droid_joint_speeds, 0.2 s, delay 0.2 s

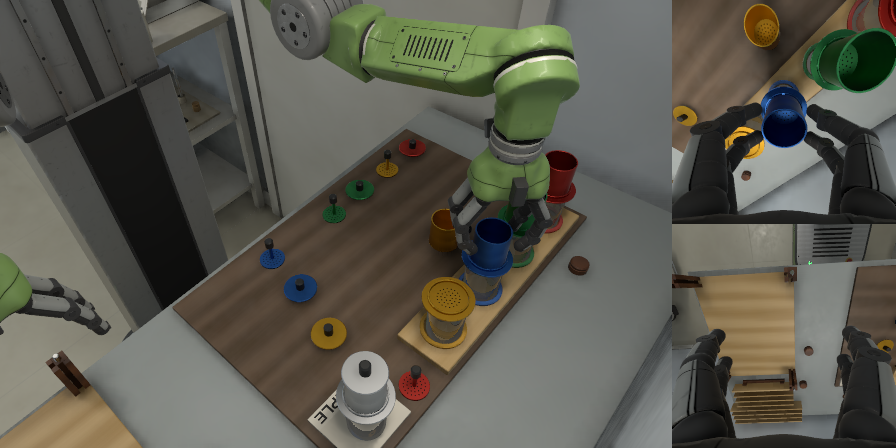R joints 22 -41 66 91 115 154 2, 344 -304 214, 0 0 -100, 0 100 0, 126, tips 18 -74 147, 18 74 147, -18 74 147, -18 -74 147. L joints 3 18 26 58 135 126 -1, 581 220 148, 0 0 -100, 69 72 0, 49, tips 18 33 147, 18 -32 147, -18 -33 147, -18 33 147. Torso joints 847. Base. Camera 786 -260 702, -50 46 -73, 72 70 -5

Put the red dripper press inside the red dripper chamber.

[0.00, 0.00, 0.00, -0.01, 0.00, 0.00, 0.00, 0.00, 0.000, 0.000, 0.000, 0.000, 0.000, 0.000, 0.000, 0.000, 0.000, 0.000, 0.000, 0.000, -0.20, -0.02, 0.28, -0.02, -0.30, 0.43, -0.26, 0.80, 0.000, -0.031, 0.000, 0.000, 0.023, 0.000, 0.000, 0.029, 0.000, 0.000, -0.029, 0.000, -0.001, 0.000, 0.000, 0.00]
